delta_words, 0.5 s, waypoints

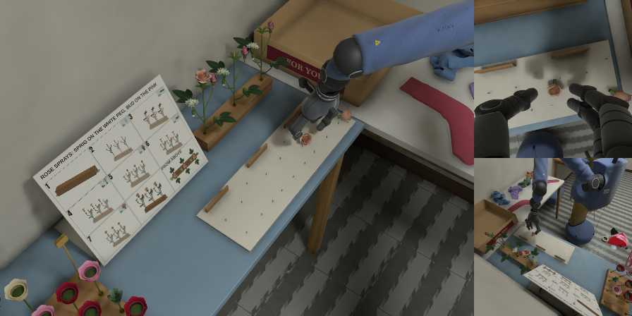R 202 1100 979, -14 97 19, 79 0 61, 56, tips 0 -40 177, 15 39 178, -15 38 178. Base. Camera 1183, 0 78 62, 100 0 0

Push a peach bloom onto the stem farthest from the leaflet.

R right 1 down 45 away 2 open 1i500500500m500500500 B500500500
